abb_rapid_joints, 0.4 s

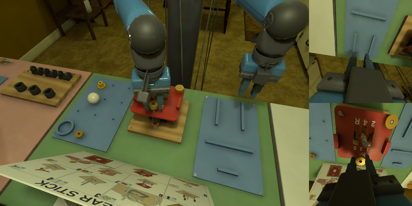R joints -32 9 87 0 -96 -166, 432 7 152, 0 0 -100, -31 95 0, 29. L joints 15 -18 115 0 -96 -15, 312 276 147, 0 0 -100, -1 -100 0, 24. Torso joints 830. Base. Camera 738 123 558, -59 -22 -77, -28 96 -6
T_ROB_R: MoveAbsJ [-32.3,9.5,86.9,0.0,-96.2,-166.1], vmax, fine, tool0;
T_ROB_R: g_MoveTo 29.1;
T_ROB_L: MoveAbsJ [14.6,-18.4,114.6,0.0,-96.3,-15.1], vmax, fine, tool0;
T_ROB_L: g_MoveTo 23.7;
Set_torso [830.4];
Set_base [0.0,0.0,0.0];

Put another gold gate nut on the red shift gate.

T_ROB_R: MoveAbsJ [-32.1,9.5,86.1,-0.1,-95.4,-166.2], vmax, fine, tool0;
T_ROB_R: g_MoveTo 19.8;
